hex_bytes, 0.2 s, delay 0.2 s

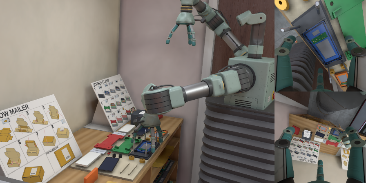R 244 64 1636, 0 100 0, -53 0 -85, 142, tips 0 -82 147, 71 41 147, -71 41 147. L 84 530 1394, 0 100 0, -95 0 33, 142, tips 0 80 147, 69 -40 147, -69 -40 147. Base. Camera 577, 1 20 98, 100 -6 0

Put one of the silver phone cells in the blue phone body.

8008008008008008000008008008008008008008008008008018087A1800800800000800800800800800800800800800800800800
